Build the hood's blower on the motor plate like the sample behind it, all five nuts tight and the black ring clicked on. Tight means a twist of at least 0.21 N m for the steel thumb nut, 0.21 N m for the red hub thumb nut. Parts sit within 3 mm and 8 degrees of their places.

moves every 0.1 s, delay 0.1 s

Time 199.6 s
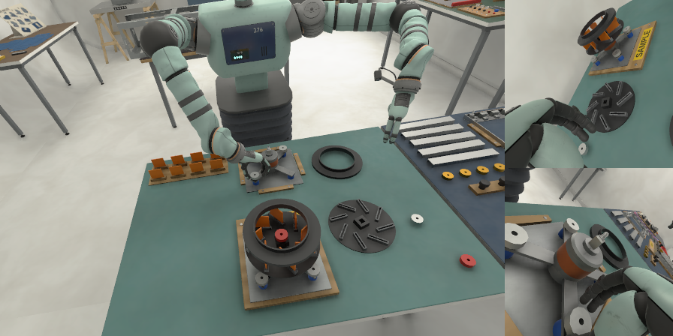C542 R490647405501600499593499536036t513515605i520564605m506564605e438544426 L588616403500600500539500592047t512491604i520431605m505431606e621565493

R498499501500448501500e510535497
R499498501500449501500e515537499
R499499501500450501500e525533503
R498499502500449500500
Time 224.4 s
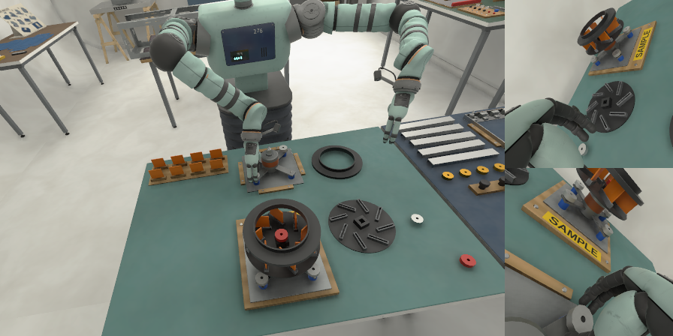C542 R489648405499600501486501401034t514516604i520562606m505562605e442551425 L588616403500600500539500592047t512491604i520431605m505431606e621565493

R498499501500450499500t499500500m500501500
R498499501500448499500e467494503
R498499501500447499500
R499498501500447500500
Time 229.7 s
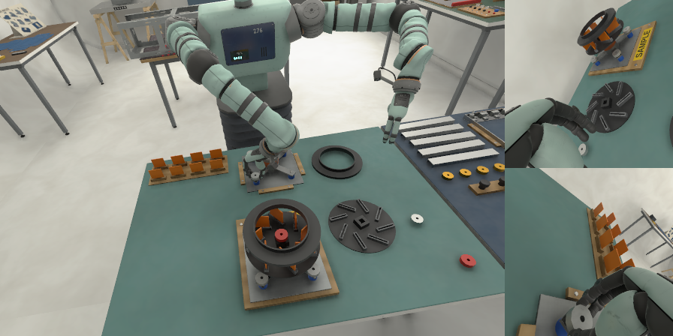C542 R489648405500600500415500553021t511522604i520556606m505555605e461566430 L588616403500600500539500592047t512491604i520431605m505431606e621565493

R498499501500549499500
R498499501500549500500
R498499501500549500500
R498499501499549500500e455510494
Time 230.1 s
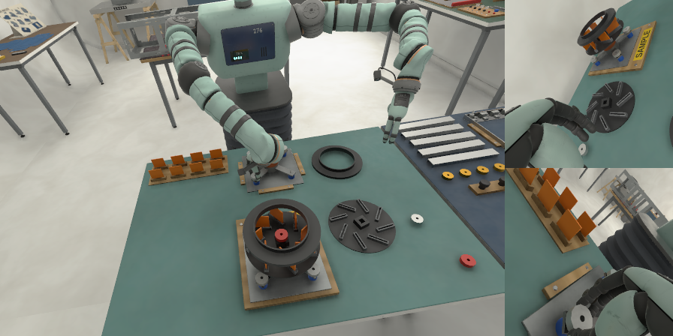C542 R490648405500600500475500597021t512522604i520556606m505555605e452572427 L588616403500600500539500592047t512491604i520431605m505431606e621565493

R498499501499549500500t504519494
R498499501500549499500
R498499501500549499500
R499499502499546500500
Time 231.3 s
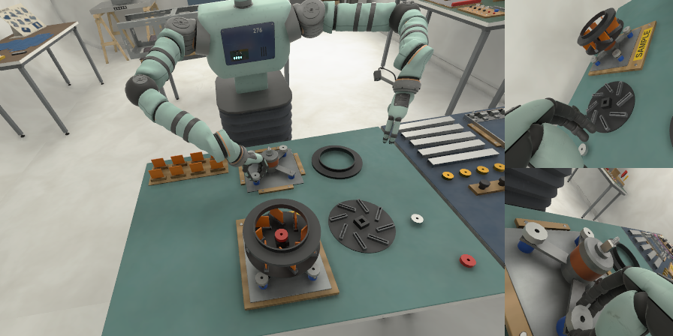C542 R490648404500600500588500547021t511521604i520555606m505555605e414577428 L588616403500600500539500592047t512491604i520431605m505431606e621565493

R499499501500518500500t508533486i497481493m500485493
R498499501500531501500
R498499502499535501500i497480493
R498499502499528499500
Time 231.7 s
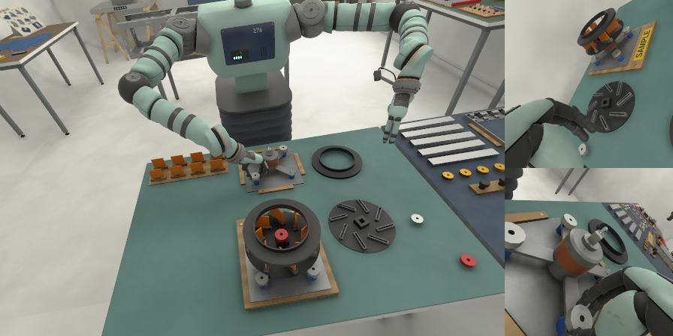C542 R489648404499600500599501515020t511522604i521555606m506555605e409575429 L588616403500600500539500592047t512491604i520431605m505431606e621565493

R498499502500521499500
R498499502500518500500
R501499505501517500500e492513505
R502499505501518500500t511533485i495481492e480560521
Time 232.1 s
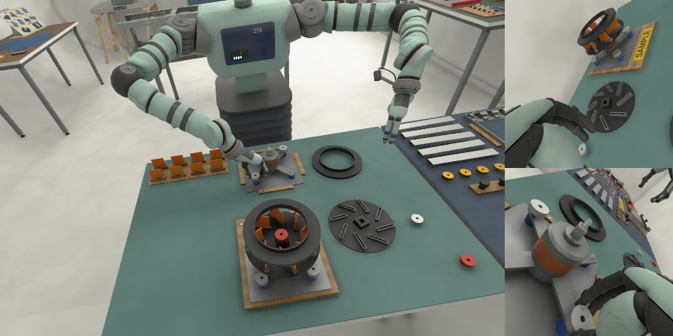C542 R490648405499600500599501484020t509522604i522553606m506555605e406569429 L588616403500600500539500592047t512491604i520431605m505431606e621565493

R500499503499522500500e483591536
R496498500499522500500t517535485i496485493e494580536
R496498500499513500500e501541521
R498499500
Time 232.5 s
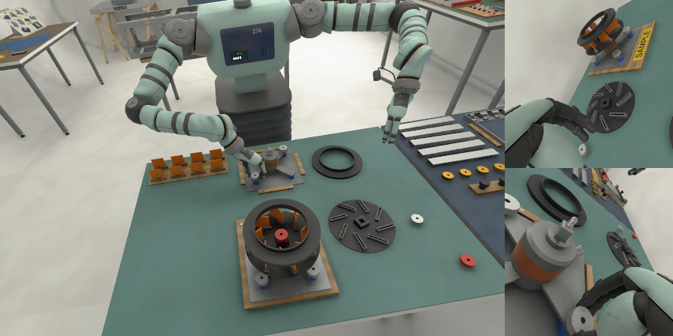C542 R489648405500600501590500457020t507522604i519554606m506555605e400598440 L588616403500600500539500592047t512491604i520431605m505431606e621565493

hold
R499499500500501500500
R499499501500504500500t515534485i498481493e503510504
R499499501500510500500e508527514
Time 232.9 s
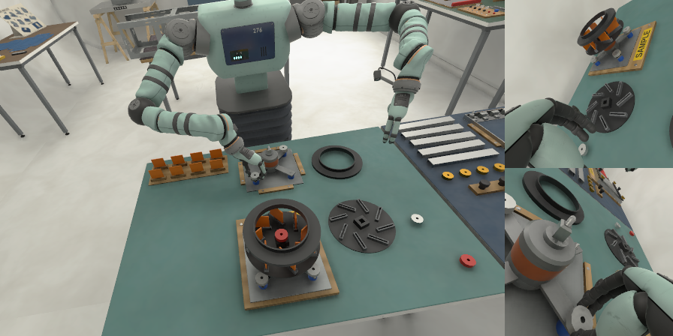C542 R489648405500600500590500456021t509522604i519555606m506555605e400601442 L588616403500600500539500592047t512491604i520431605m505431606e621565493

R499499501500516500500e515540523
R499499501500518500500e517538524
R498499501500512500500t516534484
hold
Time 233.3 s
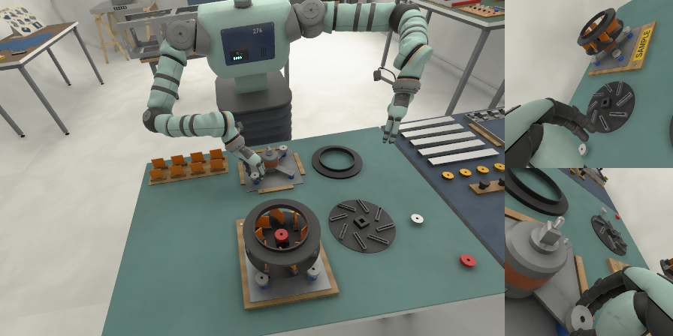C542 R489648405500600501579500439020t514522604i521554606m506556605e405614450 L588616403500600500539500592047t512491604i520431605m505431606e621565493

Rt506532486m498483493
Rt501530487
Rt490514494i498486494m499486494
R493498502t493502499i499489495m500490495
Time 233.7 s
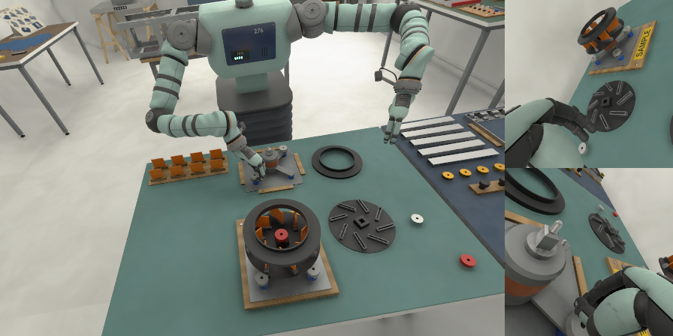C542 R490648404500600501578501437000t526548595i519549604m505551604e406616451 L589616403500600501539500592047t512491604i520431605m505431606e621565493

R489498503t493489505i500498498m500499498
R488498502t490474509i500509500m500508500
R490499501500499500500t489467510i500511500m500510500
R492500501500496500500t488463509i499510500m500508500
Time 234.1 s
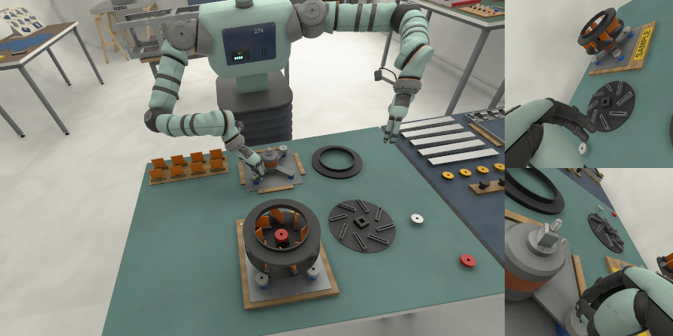C542 R489647405500600500578500438002t521543596i521558605m505558605e405616452 L588616403500600500539500592047t512491604i520431605m505431606e621565493

R495503501500493501500t488463506i499506500m500506500
R497505500500484501500t489464504i499504500m500502501
R497506500501471501500t489465502i500501500
R495506500501460500500t489465501i500499500m500499500
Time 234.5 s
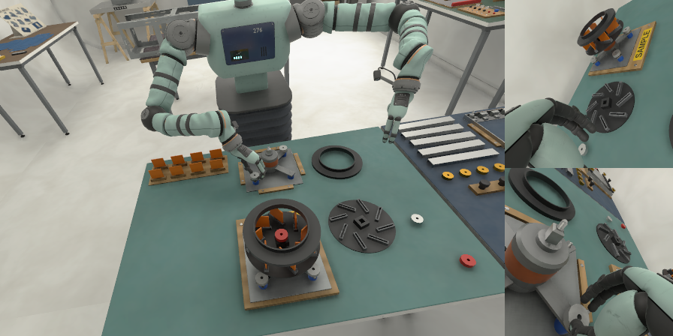C542 R488646405500600500589500454025t516527601i520566605m505565605e403614450 L588616403500600500539500592047t512491604i520431605m505431606e621565493

R494505499500451499500t492475501i500498500m500499500
R498498500500447499500t502506501i500498500
R500497502500446499500t506516502i500497500
R500497503500446499500t506516501i500496500e534472472
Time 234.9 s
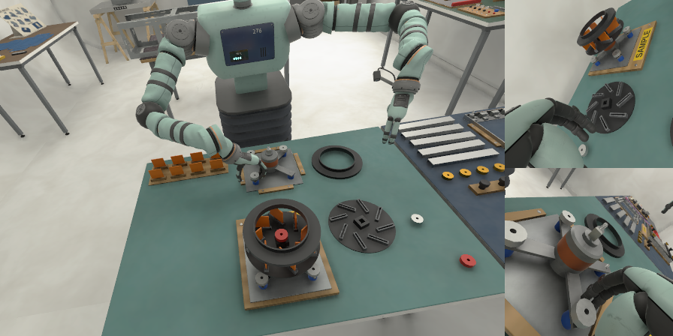C542 R487649404499600501597500525051t508502604i520566605m505566606e406604441 L587616403500600501539499592047t512491604i520431605m505431606e621565493

R500497502500446500500m500497499
R499497501500451500500i500499500
R499497500500463500500t500502500m500499500
R499498500500476500500i500501500
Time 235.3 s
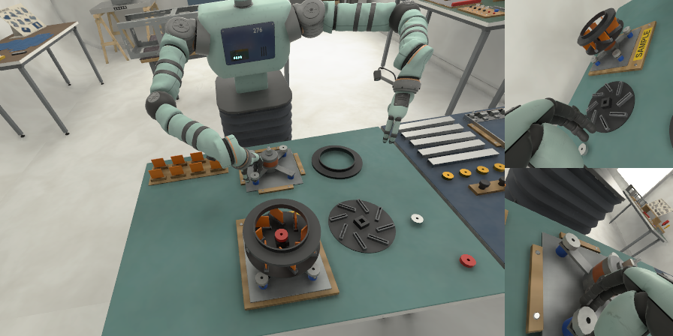C542 R487648405500600501554499584036t513514604i520563605m505563605e422592431 L588616403500600500539500592047t512491604i520431605m505431606e621565493

R499498500500489500500t500501500
R499498501
hold
hold
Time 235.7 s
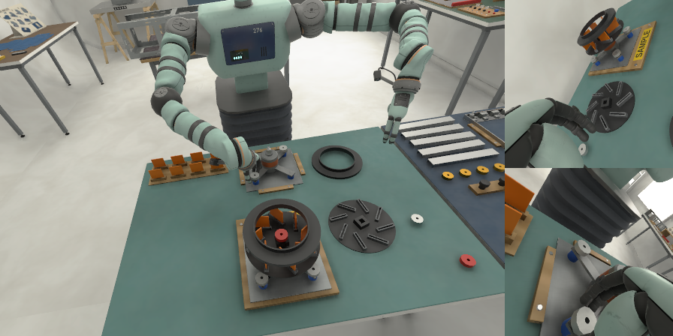C542 R487648405500600501541499591036t513515604i520564605m505564605e428588429 L588616403500600500539500592047t512491604i520431605m505431606e621565493

R500499501t500505500i500495500m500495500
R501499501
R501498501499501500500i500495500m500495500
R499498501499502500500t500504500i500495500m500501500
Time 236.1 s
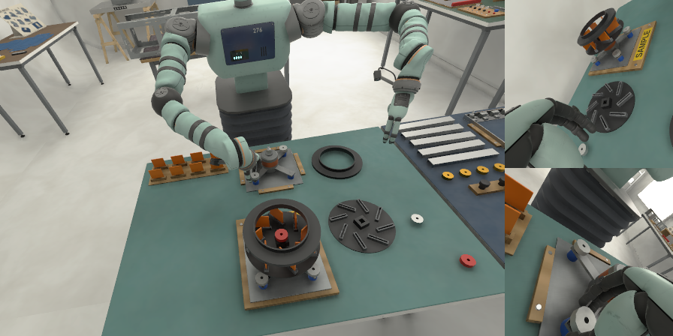C542 R488648405500600501541499591029t513519604i520560605m505561606e428588429 L588616403500600500539500592047t512491604i520431605m505431606e621565493

R498499501500504500500t500504500i500495500
R498499501500507500500t500504500i500495500
R499499501500512499500t500504500i500500499
R499498501500516499500t500504500i500501500
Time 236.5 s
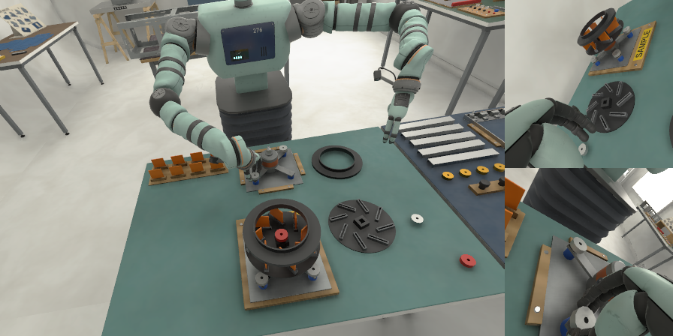C542 R488648405500600500549500587024t513522605i520557606m505562606e426589429 L588616403500600500539500592047t512491604i520431605m505431606e621565493

R499499501500516500500t500499500i500498500m500499500
R499499501500515500500t500504499i499494499m500496499
R499498501500515500500t501507498i499492498m500494498
R499498501500514500500t501509497
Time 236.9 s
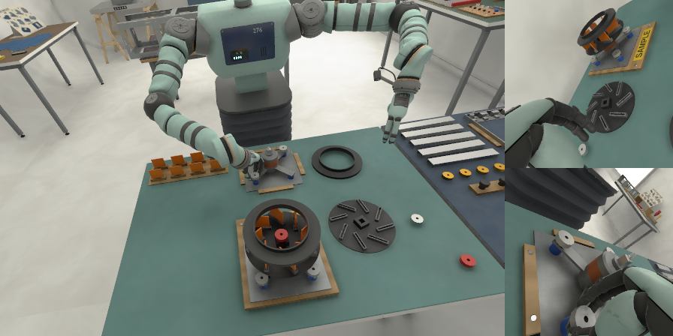C542 R488648405500600501568500573023t513524604i520557606m505561606e420593431 L588616403500600500539500592047t512491604i520431605m505431606e621565493

R499499500500508499500t501510497i499493498m500494498
Rt502512496i499493498m500494498
R500498500499501500500t503513496i498492498m499492498
Rt503514496i498491498
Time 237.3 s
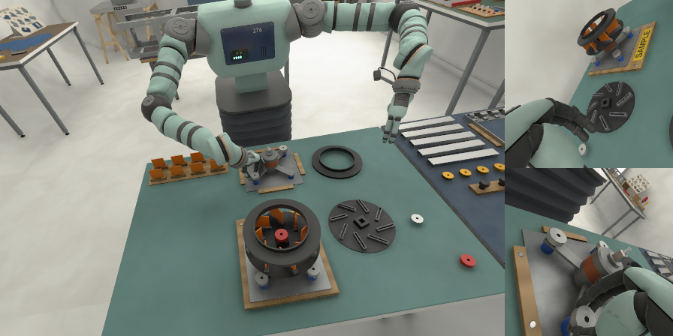C542 R487648405500600501575499566020t512525604i521555605m506561605e417595433 L588615403500600500539500592047t512491604i520431605m505431606e621565493

R500498500500500500500t503516495i498490497m499490497
hold
hold
R500498499500507500500t504520493i498489497m500489496e497507504
R500498499500513500500t505527488i497486495m499485494
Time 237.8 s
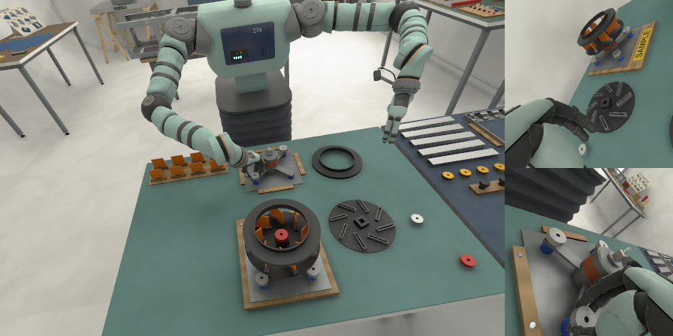C542 R488648405500600501576500564020t512525604i521555605m505561605e417595433 L588615403500600500539500592047t512491604i520431605m505431606e621565493

R500498500499515500500t506528487i497485495
R500498500499516500500t507528487m499484494
R500498499500516500500t509528487
R501498498500514500500
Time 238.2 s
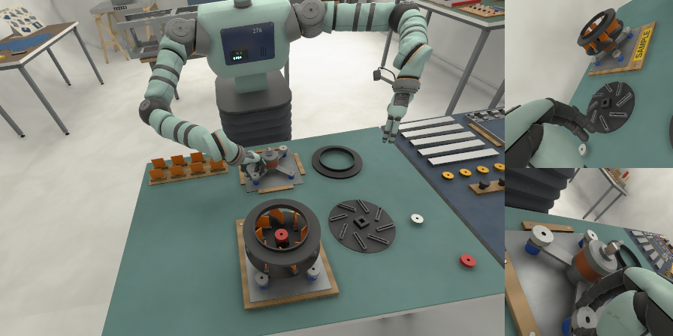C542 R487648405500600501589500546019t508526603i521553605m506562605e412599436 L588615403500600500539500592047t512491604i520431605m505431606e621565493

R501498498499509500500
Rt513528487m498482493
hold
hold
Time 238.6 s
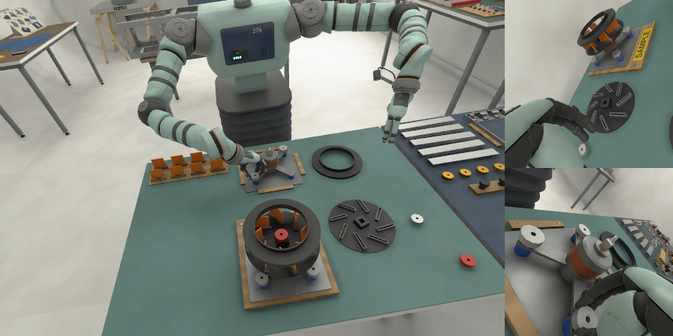C542 R488648405500600501593500537019t508526603i521552605m507562605e410601438 L588615403500600500539500592047t512491604i520431605m505431606e621565493

Rt504514495i498494498m498491497
Rt490496500i501501500m500501500
Rt490495501i501502500m500502500
Rt490495500i500503500m500502500
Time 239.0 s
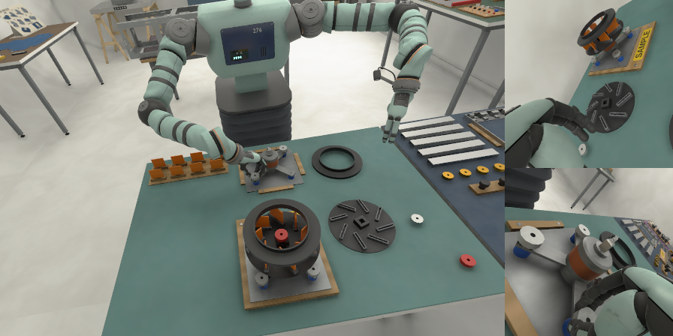C542 R488648406500600501593500536017t515527603i522552605m507562605e410601438 L588615403500600500539500592047t512491604i520431605m505431606e621565493

R501498498t494497500i500503500m500502500
R500495499t497497500i499502500m500502500
R498487499500501500500t501489500i499510500m500508500
R493478498500504500500t503489501i499511500m499506500
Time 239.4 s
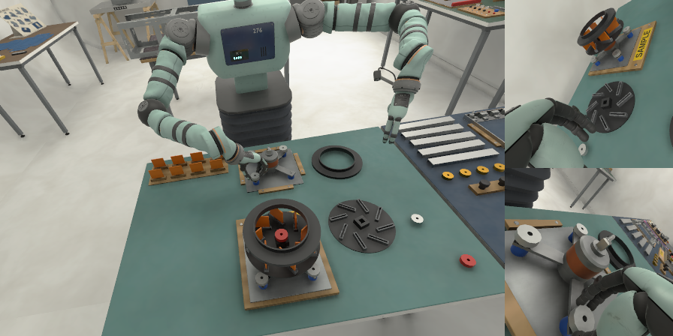C542 R488647405500600501593500536027t508522604i523558605m507565605e410601438 L588616403500600500539500592047t512491604i520431605m505431606e621565493

R478472494500512500500t504491501i497510500m499503500
R462470489500521500500t503496501i498503500m499498500
R449472486500528500500t502499500m499496500
R443475484500531500500i500498500
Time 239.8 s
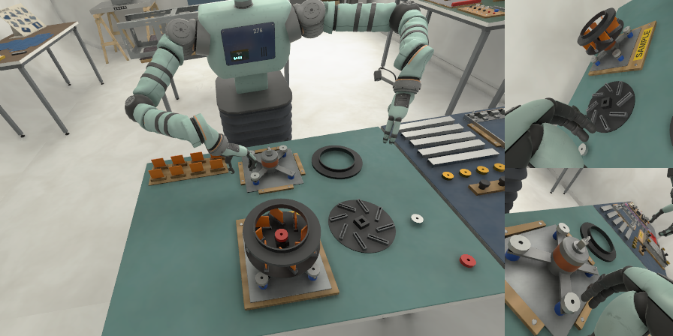C542 R476635400500600500599500513044t511512605i520568605m506569605e400597440 L588616403500600500539500592047t512491604i520431605m505431606e621565493

R441477482500532500500
R441478481500533500500t501500500
R442478482500533500500e471491524
R442478482500532500500
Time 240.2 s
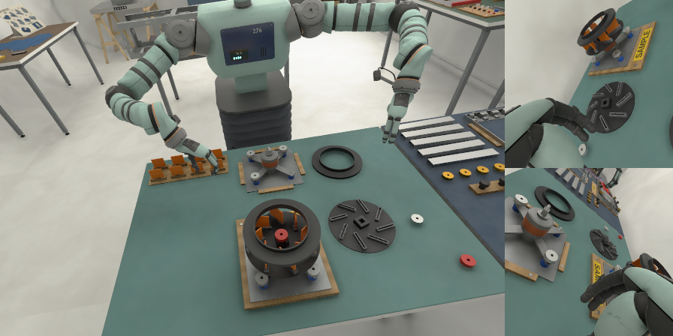C542 R451625391500600500593500464041t512512604i520566605m506567605e382592450 L588615403500600500539500592047t512491604i520431605m505431606e621565493

R444479483499532501500
R448481484499530501500
R460485488500522500500
R474489492500515500500
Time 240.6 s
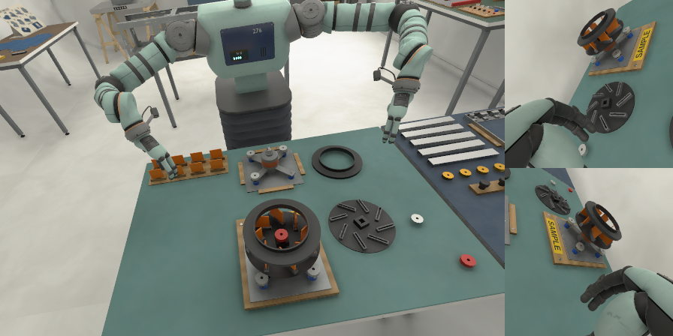C542 R428617383501600500568499426041t513512604i520566605m506567605e372587459 L588615403500600500539500592047t512491604i520431605m505431606e621565493

R487494496500508501500
hold
hold
hold
